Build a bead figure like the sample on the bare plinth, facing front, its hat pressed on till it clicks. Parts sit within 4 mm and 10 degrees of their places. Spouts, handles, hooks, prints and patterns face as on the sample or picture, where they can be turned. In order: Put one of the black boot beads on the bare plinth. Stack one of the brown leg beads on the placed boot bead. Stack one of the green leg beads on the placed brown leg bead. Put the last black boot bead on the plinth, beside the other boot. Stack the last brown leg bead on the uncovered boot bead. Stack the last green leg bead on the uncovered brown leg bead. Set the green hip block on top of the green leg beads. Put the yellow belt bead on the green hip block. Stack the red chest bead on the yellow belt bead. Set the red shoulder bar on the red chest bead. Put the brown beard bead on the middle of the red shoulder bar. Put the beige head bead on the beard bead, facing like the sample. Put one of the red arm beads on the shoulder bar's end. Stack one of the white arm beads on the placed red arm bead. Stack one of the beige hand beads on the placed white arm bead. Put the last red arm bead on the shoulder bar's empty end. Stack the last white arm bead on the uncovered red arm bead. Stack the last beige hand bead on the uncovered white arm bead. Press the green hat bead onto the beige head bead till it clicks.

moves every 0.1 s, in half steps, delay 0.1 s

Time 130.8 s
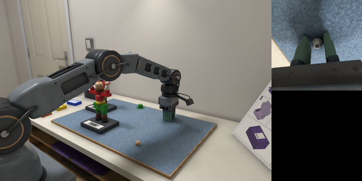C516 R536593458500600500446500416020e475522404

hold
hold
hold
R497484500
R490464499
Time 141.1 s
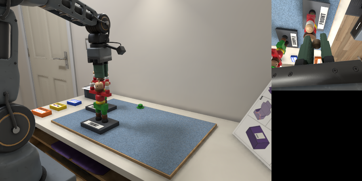C516 R461538442500600499467499406017e425473368

R445514555501498501500
R462516539
R480512522
R492506509
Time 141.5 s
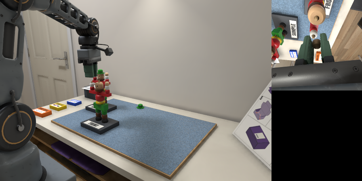C516 R451541452500600500468500405017e425474374

R497502503500498500500
hold
hold
R504510501
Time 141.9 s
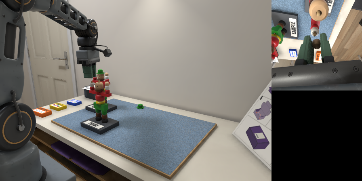C516 R450541453500600500469500405017e425474374

R509518502
R507518504
R503512503
R500510500
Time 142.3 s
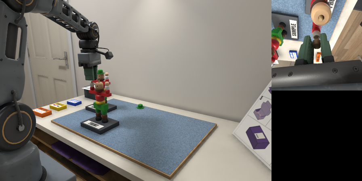C516 R452544454500600500469500405017e426474376

R500508500
R500508500
R500508500500500500510
R500506500500500500508
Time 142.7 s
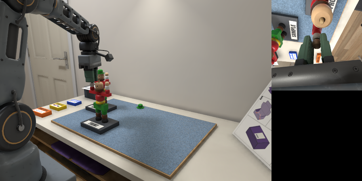C516 R452546454500600500469500405017e426475376

hold
hold
hold
hold
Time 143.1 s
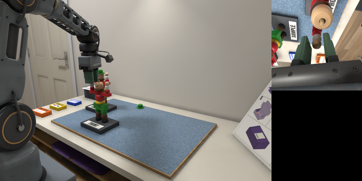C516 R451547454500600500469500405025e426475376

hold
hold
R501482501
R507466507500496500500
R530464524500486497500
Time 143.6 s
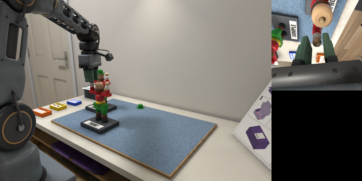C516 R453542455500600500472500404025e426474376

R550474543498476493516
R564498555498470490500
R567522557500466492500
R567540557500466492500
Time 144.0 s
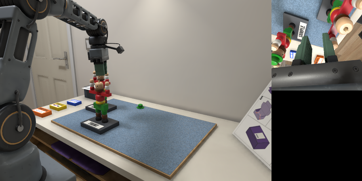C516 R465542465505600500491500400030e432479387

R567550557501466490500
R565554556501468490500
R567558557502468491500
R564562558502468491500
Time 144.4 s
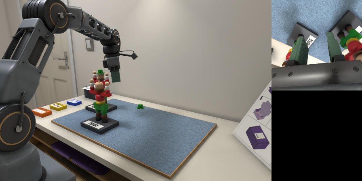C516 R479553478512599502516500401041e440489401

R562564556502468491500
R564564555504468493500
R562566553505468491500
R559568554505470491500
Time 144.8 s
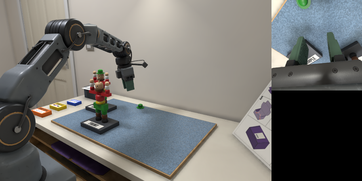C516 R493567490516598507540500408041e448503412

R557568554504472493500
R552564547505474494500
R543556539505478494500
R528540525504486496500
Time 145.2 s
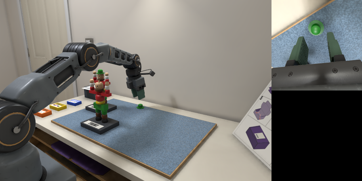C516 R504581500519597513557500418041e455521419

R515526516503492497500
R506512508501496499500
R503504503
hold
